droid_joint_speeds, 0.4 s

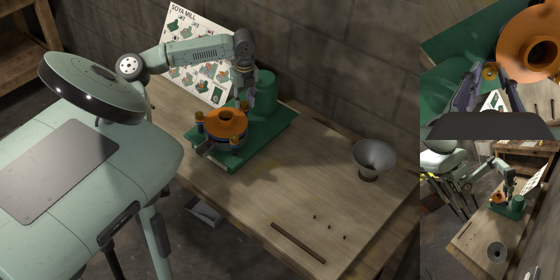R joints -53 113 79 99 65 97 -109, 708 -4 182, -1 0 -100, -87 50 1, 35. Torso joints 589. Base. Camera -312 -705 1285, 53 45 -72, 61 -79 -5

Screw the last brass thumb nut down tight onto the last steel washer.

[0.02, -0.13, -0.11, 0.02, 0.12, 0.12, -0.13, 1.00, 0.002, 0.000, 0.000, 0.000]
